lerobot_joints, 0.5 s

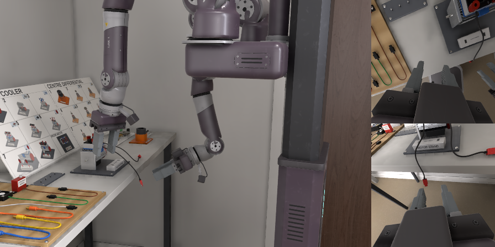R joints 6 97 70 30 -35 -77 -8, 345 -95 738, 76 48 -44, 51 -86 -5, 36. L joints -13 43 54 80 -2 -11 -5, 420 106 866, 24 -6 -97, -33 -94 -2, 41. Torso joints 864. Base. Camera -232 1018 1159, 38 -90 -19, -92 -39 1
{"right_j1.pos": 6.3, "right_j2.pos": 96.7, "right_j3.pos": 70.3, "right_j4.pos": 29.7, "right_j5.pos": -35.0, "right_j6.pos": -77.4, "right_j7.pos": -7.7, "right_grip.pos": 38, "left_j1.pos": -12.8, "left_j2.pos": 43.0, "left_j3.pos": 53.6, "left_j4.pos": 80.0, "left_j5.pos": -1.9, "left_j6.pos": -10.8, "left_j7.pos": -5.0, "left_grip.pos": 44, "t1.pos": 864.3, "forward.pos": 0.0, "left.pos": 0.0, "turn_left.pos": 0.0}

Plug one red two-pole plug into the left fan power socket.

{"right_j1.pos": 5.8, "right_j2.pos": 109.1, "right_j3.pos": 61.3, "right_j4.pos": 23.3, "right_j5.pos": -39.8, "right_j6.pos": -79.0, "right_j7.pos": -2.2, "right_grip.pos": 38, "left_j1.pos": -12.8, "left_j2.pos": 43.0, "left_j3.pos": 53.5, "left_j4.pos": 79.9, "left_j5.pos": -1.9, "left_j6.pos": -10.7, "left_j7.pos": -5.0, "left_grip.pos": 44, "t1.pos": 864.3, "forward.pos": 0.2, "left.pos": -0.1, "turn_left.pos": 0.0}
